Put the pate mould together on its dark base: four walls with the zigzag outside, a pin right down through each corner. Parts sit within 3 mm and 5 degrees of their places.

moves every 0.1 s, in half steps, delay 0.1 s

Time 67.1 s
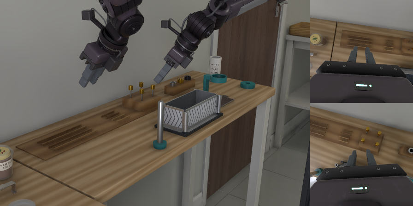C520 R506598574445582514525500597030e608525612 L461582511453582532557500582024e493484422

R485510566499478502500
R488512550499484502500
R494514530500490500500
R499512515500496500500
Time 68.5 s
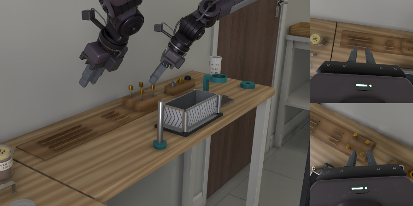C520 R502604589443582505508500600030e609521617 L461582511453582532557500582024e493484422

R500520500
R504510502
hold
hold
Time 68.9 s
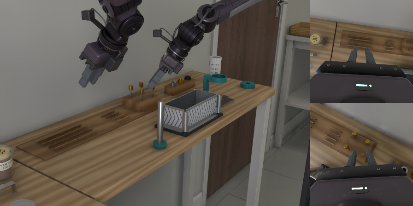C520 R501608589443582505508500600030e608522615 L461582512453582532557500582024e493484422

R503500499500500500470
hold
hold
hold
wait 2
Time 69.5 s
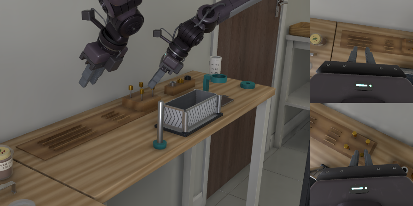C520 R501608589443582505508500600013e608522615 L460582511453582532557500582024e493484422

hold
hold
hold
R502498501
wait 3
R502476501
R501452498
R503442490
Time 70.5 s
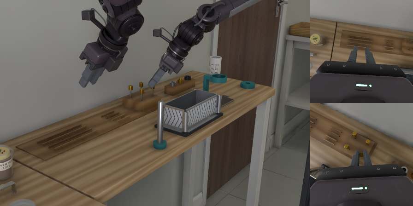C520 R501606589443582505508500600012e608522616 L460582511453582532557500582024e493484422

R505444476500498500500
R510452445499494502500
R513462417499492502500
R516472401500492500500
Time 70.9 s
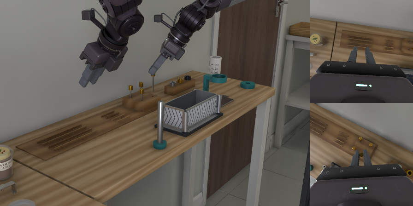C520 R502594583443582504506500600012e609519618 L461582512453582532557500582024e493484422

R515474398500492500500
R515478398499490502500
R514480400499490502500
R514486413500492500500
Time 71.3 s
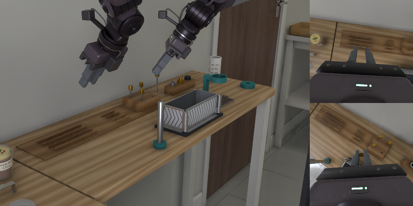C520 R505589560442582500500500600012e605523614 L461582511453582532557500582024e493484422

R513492430500494500500
R509502455499496502500
R505508476
R504508491
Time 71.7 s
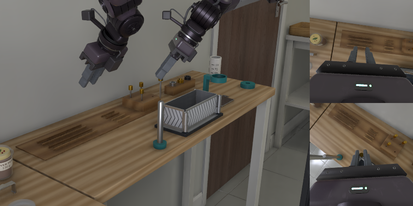C520 R507587545442581497495500600012e601526609 L460582511453582532557500582024e493484422

R503506499
hold
hold
hold
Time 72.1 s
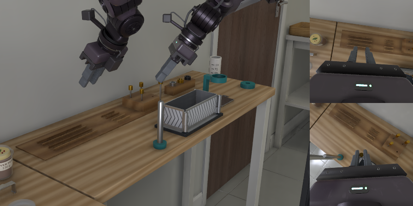C520 R507589544442581497495500600012e600526609 L461582512453582532557500582024e493484422

R504506500
R504514500
R504516502
R502516501
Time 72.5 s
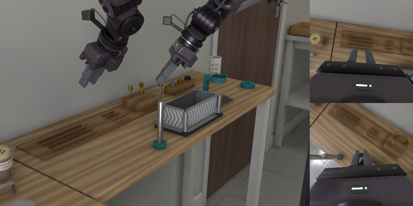C520 R507591544442581497495500600012e600526609 L461582511453582532557500582024e493484422

R502522501
R503526499
R503530499
R504530500
